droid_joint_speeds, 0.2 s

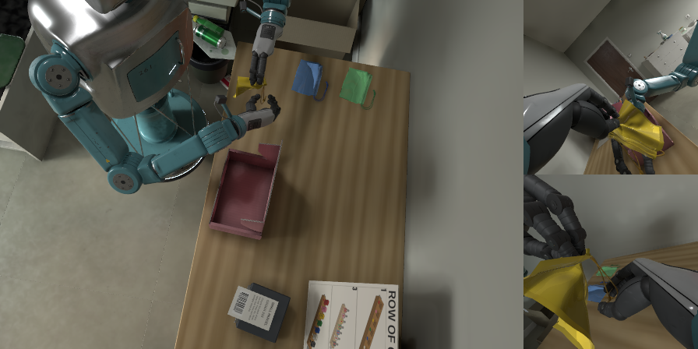R joints 56 12 -45 103 68 -57 50, 465 127 943, -45 76 -46, 86 51 0, 20, tips 15 29 124, 21 63 126, 4 65 126. L joints 56 54 -21 138 82 -56 9, 443 108 1047, 29 -49 -82, -42 71 -57, 0, tips 17 -45 122, 23 -56 126, 4 -51 123. Torso joints 199. Base. Camera 751 -344 1919, -14 28 -95, 76 64 8

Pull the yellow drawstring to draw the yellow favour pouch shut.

[0.00, 0.00, 0.00, 0.00, 0.00, 0.00, 0.00, 0.87, 0.001, 0.013, 0.000, 0.000, -0.017, 0.000, 0.000, -0.020, 0.000, 0.00, 0.00, 0.00, 0.00, 0.00, 0.00, 0.00, 1.00, 0.000, 0.000, 0.000, 0.000, 0.000, 0.000, 0.000, 0.000, 0.000, 0.000, 0.000, 0.000, 0.00]
